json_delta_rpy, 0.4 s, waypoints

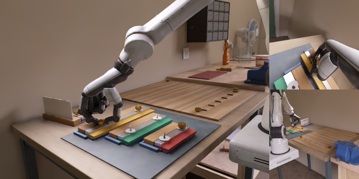R 524 427 31, -1 0 -100, 87 50 -1, 7, tips 20 46 155, 26 85 156, 9 63 99, -14 59 88, -31 58 79. Camera -38 858 317, 67 -71 -24, -73 -68 -4

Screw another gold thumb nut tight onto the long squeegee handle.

{"arm": {"position": {"x": 0.4, "y": -0.9, "z": 0.2}, "rotation": {"roll": 0.0, "pitch": 0.0, "yaw": -0.4}, "grip": 0.10, "thumb": {"thumb_x": 5.5, "thumb_y": -5.2, "thumb_z": -0.3}, "index": {"index_x": -0.7, "index_y": 5.4, "index_z": -0.2}, "middle": {"middle_x": 0.0, "middle_y": 0.0, "middle_z": -0.8}, "ring": {"ring_x": 0.0, "ring_y": 0.0, "ring_z": 0.2}, "little": {"little_x": 0.3, "little_y": 0.0, "little_z": 0.0}}}
